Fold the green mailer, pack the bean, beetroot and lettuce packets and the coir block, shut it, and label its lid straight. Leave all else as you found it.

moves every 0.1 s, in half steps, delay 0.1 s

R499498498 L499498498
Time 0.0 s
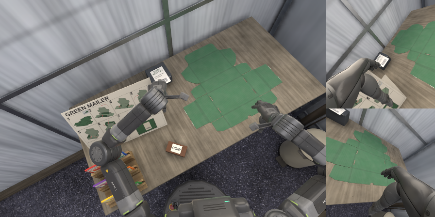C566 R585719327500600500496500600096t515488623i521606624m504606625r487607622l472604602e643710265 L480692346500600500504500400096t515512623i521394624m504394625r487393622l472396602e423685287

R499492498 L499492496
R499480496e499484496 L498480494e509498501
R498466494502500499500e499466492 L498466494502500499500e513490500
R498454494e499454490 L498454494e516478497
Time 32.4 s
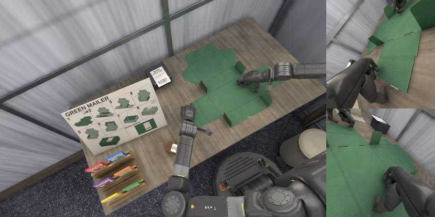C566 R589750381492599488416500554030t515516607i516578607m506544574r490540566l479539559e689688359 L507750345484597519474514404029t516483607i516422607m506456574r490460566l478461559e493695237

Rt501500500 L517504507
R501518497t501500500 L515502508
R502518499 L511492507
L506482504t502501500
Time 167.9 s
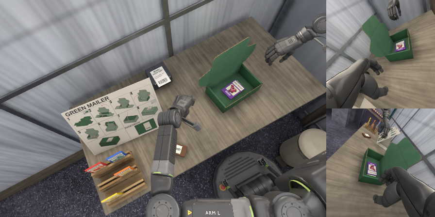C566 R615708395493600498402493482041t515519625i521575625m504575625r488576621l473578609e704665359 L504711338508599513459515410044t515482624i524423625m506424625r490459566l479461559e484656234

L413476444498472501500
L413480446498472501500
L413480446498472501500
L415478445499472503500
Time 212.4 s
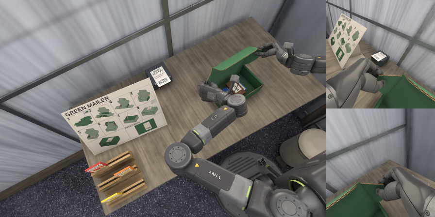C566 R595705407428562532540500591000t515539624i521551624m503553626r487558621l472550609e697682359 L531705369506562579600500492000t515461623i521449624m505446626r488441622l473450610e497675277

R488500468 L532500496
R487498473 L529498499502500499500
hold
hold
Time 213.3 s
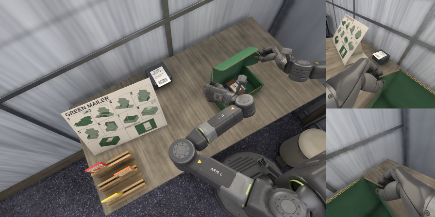C566 R593705402429562534543500590000t516539624i521552624m504551625r488555621l472550609e694683359 L536705368504561579600500495000t516460623i520448625m504448625r488446621l473450610e500679280

Rt502527487r500498499e488562476 Lt503474488m501510495r500501500l500501500
Rt500528487e485564473 Li501516493
R494498496e480566471 L502500499
Re477566467 Lr500501499
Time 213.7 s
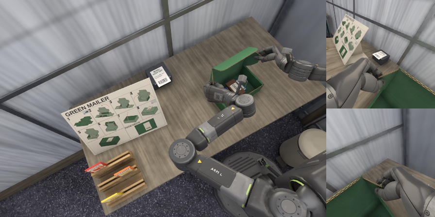C566 R594705402429562534543500590000t518538624i526551624m503550625r488553620l472550609e692694355 L536705368504561579600500495000t516460623i521447625m505448625r488447621l473451610e500679280

R494496496501498502500e472566465 Lt501474488i496514494
Ri493485492e467564462
Re464562459
Re459562456
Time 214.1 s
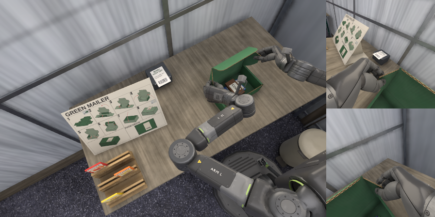C566 R593705402429562533543501590000t518538624i525551624m503550625r488553620l472550609e687707348 L536705368504561579600500495000t517460624i523447625m505448625r488448620l473451610e500679280

R497498497e452560454 Li497516493
R496498495t499518493i496491496m501495497e455550458 L506498500t500484493i498510496m500506497
R494494489t500503499i499498499m500499499e469528474 L512494498t500497499i499502499m500501499
R490492482t500499500i501501500m500501500r500501500l500501500 L521492500t500501500i499499500m500499500r500499500l500499500
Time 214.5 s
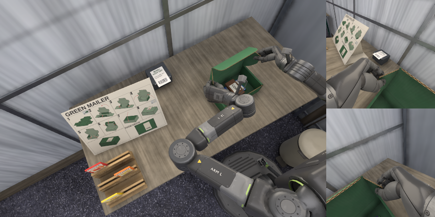C566 R593705401429562533543501590000t518538624i524551624m504550625r488553620l472550609e678719339 L537705368504561579600500495000t517460624i523447625m505448625r488448620l473451610e500679281

R486494475t500498500i501501500m500501500r500502500l500502500 L530494501t500501500i500498500m500498500r500498500l500498500
R480496471t500498500i501501500m500502500r500503500l500503500 L537496503t500502500i500498500m500498500r500497500l500497500
R476496470t499498500i500501499m500503500r500503500l500503500 L537498505t500502500i500499499m500497500r500497500l500496500
R472496471t499494499i500506499m500511500r500508501l499510500 L538498509t499508500i500495499m500492500r500492501l500490500e522500529
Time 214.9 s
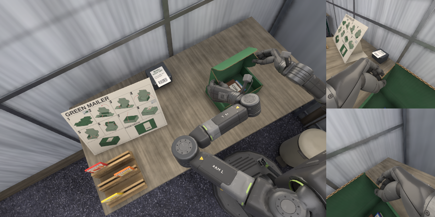C566 R591705397429562533543501590004t518535625i526556625m504552625r488555620l473552609e675721337 L542705368504561579600500495005t517463624i523441626m505446625r488445620l473449610e502680284

R469496474t497487499i498512499m500511499r500510501l500516500 L538498513t498514499i500489498m500488500r500487501l500484500
R467496477t497481499i496516499m500513500r500514501l499519500 L535498516t497521499i498486498m500487500r500482502l499480500
R469496481t498481500i493521498m500514501r500516501l500517501 L531498517t498520500i498481497m499485501r499481501l500483501
R472496484t499489500i494519498m500517501l500513500 L526498515t499511500i497485497m499486500l500487500
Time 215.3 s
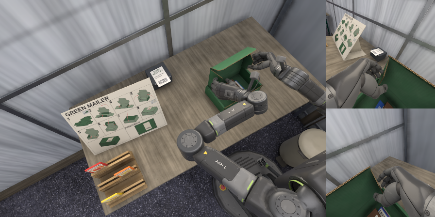C566 R585705392429562534543501590035t516520624i524574625m503565625r488568621l472570609e670723336 L549705371504561579600500495037t515480624i522424625m505432625r488430621l472430610e507681289

R482498489t500496500i494514498m501510500r500510500l501509500 L517498507t500503501i498490498m499489500l501490499
R505498496i499500501m501509500l500506499 L499498492i499496500m500494500
R545498504500496500500t500501500i502493502m501505500r500503500e551496501 L471498461500504500500i500500501m500497500r500499500e465492463
R574498514500492500500i503491502l500502500e586490500 L451500440500508500500i500505502l500499500e441488433
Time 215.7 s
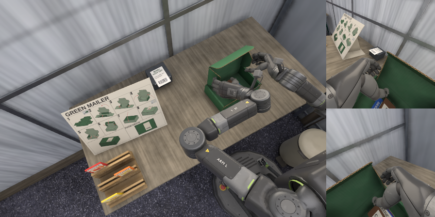C566 R584705391429562533542501591057t515513624i518588624m504581625r488580621l472582609e667723336 L550705371505561579600500494057t515487625i520411623m504419625r487420621l473418609e509681292

R575498518500484500500i501493501m500500499e598484498 L446500442500516500500i501507502e433486414
R563500520500474500500i501496501m500498500 L452500454500526500500i501507502m500501500e434482406
R551500522500468500500m500497500 L456500468500532500500m500502500
R543500522500466500500i501500500 L459500475500534500500
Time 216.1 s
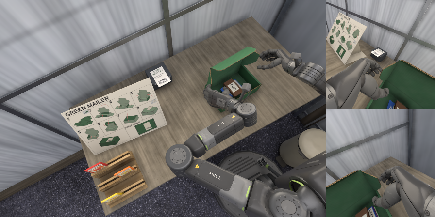C566 R599705395424562520526501596052t515513624i521580626m504582625r488581622l473583609e691718336 L539705360518561577597500477053t515487625i521419626m504419625r487419621l473417609e494677270

R535500523501466502500 L462500481501534497500
R527500525500466506500 L464500486504534494500
R517498528497466511500 L467498496510532493500
R510498530497468516500 L468498506513532489500
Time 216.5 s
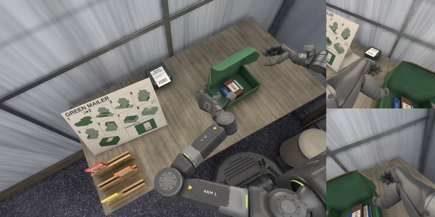C566 R604705399420560503505501600052t515513624i521580626m504580625r488581622l473583609e702712336 L533705357535559572590499457052t515487625i521420626m504420625r487419621l473417609e488674255

R505498530495470518500 L470498512513532489500
R503500530495470518500 L469498514513532489500e493484458
R502500533495470518500 L471500514515530487500e495484470
R502498533495470518500 L471498514515530487500e498492482
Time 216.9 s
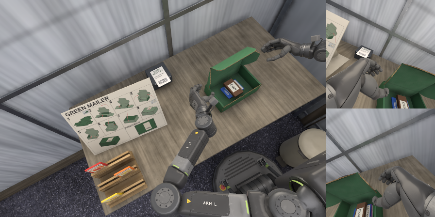C566 R605705405415549483482504598052t515513624i521580626m504580625r488581622l473583609e707706339 L528705359555549567578498437052t515487625i521420626m504420625r487419621l473417609e485671243

R500498534495470518500 L471498514513530488500
R500498532497470518500 L471498515515532487500
R499498530498470520500 L473498515515532489500
R500498532498470520500 L473496515515530489500
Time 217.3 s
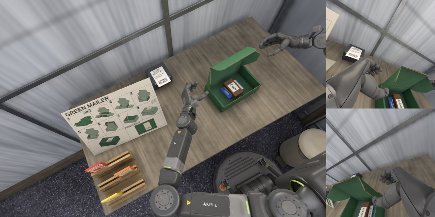C566 R605705412415537463461503592052t515513624i521580626m504580625r488581622l473583609e700706343 L522705362574537557562498421052t515487625i521420626m504420625r487419621l473417609e485669241

R499498530497470518500 L474496517515530487500
R500496525497474516500 L476498512512526490500
R500498513499484509500 L489496506507516496500
L499496498
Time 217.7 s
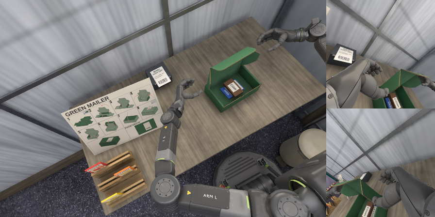C566 R605704417420526446443499582052t515513624i521580626m504580625r488581622l473583609e686704351 L517704365586526544545502411052t515487625i521420626m504420625r487419621l473417609e485667249

hold
hold
hold
hold
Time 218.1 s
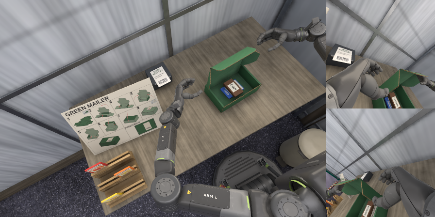C566 R605704417421526445443499582052t515513624i521580626m504580625r488581622l473583609e685704352 L517704365586526544545503411052t515487625i521420626m504420625r487419621l473417609e486667249

hold
R500498500 L502498499
hold
R501498497
L502498499
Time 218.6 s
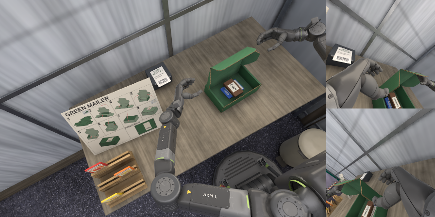C566 R605704417421526445443499582052t515513624i521580626m504580625r488581622l473583609e684704352 L517704365586526544545502411052t515487625i521420626m504420625r487419621l473417609e486667250

hold
R500498500
R482498504500498500500 L503496516500502500500
R461498510503496501500 L504496539500506500500
R452498509503496501500 L510498545502510499500
R459498503500496500500 L515500535501508502500
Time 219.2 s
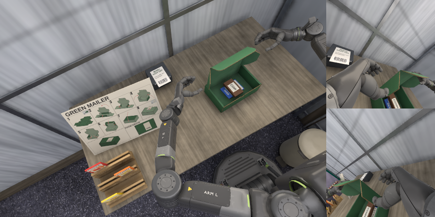C566 R601704418421526444442498581052t515513624i521580626m504580625r488581622l473583609e680702354 L518704369587526542543502410052t515487625i521420626m504420625r487419621l473417609e486667254

R468498491500494500500 L521498521501506502500
R474496483 L525494513500504500500
R475496481502496499500 L527496512500504500500
R475498481500494500500 L530498514500506500500
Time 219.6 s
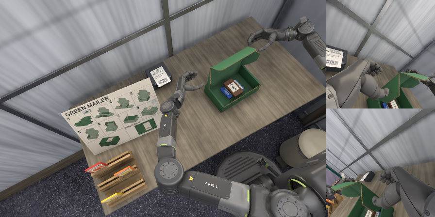C566 R593704418423526441439498579052t515513624i521580626m504580625r488581622l473583609e675702355 L521704375589526537538503408052t515487625i521420626m504420625r487419621l473417609e488667261

R471498467500492500500 L542498512500508500500
R464498446500488500500e501516491 L557498509500512500500
R461498443500484500500e494510496 L559498508501514502500
R463498457500482500500 L554498510501518502500
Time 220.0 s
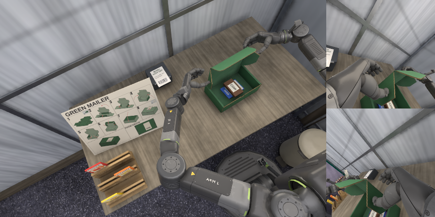C566 R587704411427526437434498575052t515513624i521580626m504580625r488581622l473583609e673704354 L530704377591526532532502405052t515487625i521420626m504420625r487419621l473417609e490667266

R461496470500482500500 L543496518500520500500
R462498479502482499500t501500501 L536498522500518500500
R478500476508486504500 L532500507508512504500
R503504470516494510500 L526502483516504510500
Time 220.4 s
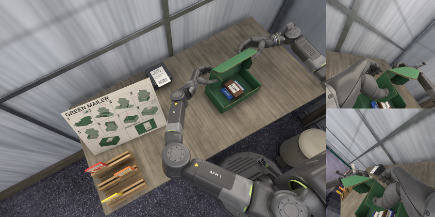C566 R579704403436526428425498566052t514513624i521580626m504580625r488581622l473583609e667702355 L539704380594526519519503402052t514487625i521420626m504420625r487419621l473417609e494667275

R515506468521500512500 L520506471521500512500t501499499
R517506474521502512500t501501500 L515506474521500512500t501499499
R513506481518500511500 L510508480518500511500
R510508484518500511500i499500500 L510510484518500511500
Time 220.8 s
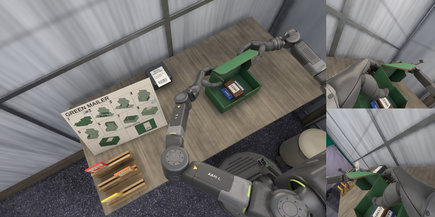C566 R581706398436531430424484563052t515513625i521580626m504580625r488581622l473583609e670707352 L543706377593531521516517403052t515487624i521419626m504420625r487419621l473417609e492671271

R508510485518500511500 L510510484520498510500
R509512482518500511500 L512510484520500510500
R509510482518500511500t499501499i500499500 L511510482518500511500i500501499
R509512482518500511500 L511512482518500511500t500499501
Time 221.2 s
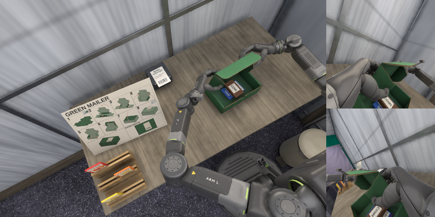C566 R582708395433535434426470560053t516513625i521581626m504580625r488581622l473583609e672712348 L545708374590535526515531406053t516487624i521419626m504420625r487419621l473417609e492677267

R509512482518500511500 L510512484518500511500t499499501i500502499
R508512485518500511500t499502500i500498500 L508514487518500509500i500503500
R508514485518500511500i500497499 L508514487518500509500
R508514485518500511500t499502500 L510514486520500510500i500503500
